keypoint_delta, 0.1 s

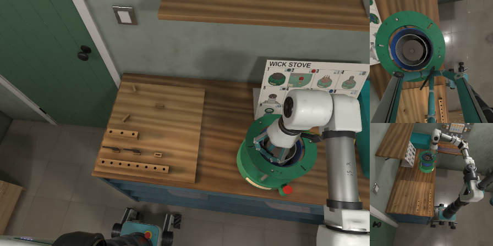R 239 737 255, -1 100 0, -71 -1 -70, 1, tips 0 -10 199, 3 3 199, -5 3 198. Base. Camera 1893, -4 89 45, 100 4 0

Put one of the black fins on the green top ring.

R576504484501500497505501506t500510496i487491494m511493495 B500500500
